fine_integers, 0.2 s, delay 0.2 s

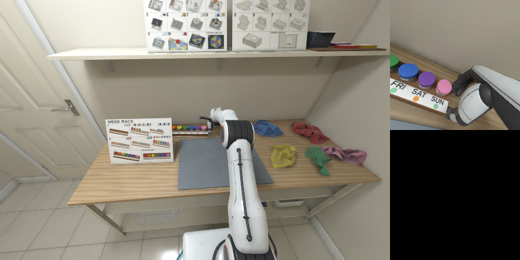R 880 -55 23, 2 8 -100, 97 -24 1, 45, tips 22 33 177, 34 99 178, 9 99 178, -14 57 94, -30 55 85. Base. Camera 28 147 736, 77 -7 -63, -9 -100 0
88044,-5453,2342,-24324,-19116,-1043,4452,2243,3307,17698,3414,9881,17790,893,9897,17782,-1415,5732,9388,-3040,5550,8453,0,0,0

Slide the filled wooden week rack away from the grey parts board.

88103,523,2437,-23828,-18867,-1906,4451,2679,3306,17595,3502,9776,17761,891,9917,17789,-1420,5736,9409,-3001,5553,8452,1,-18,-4
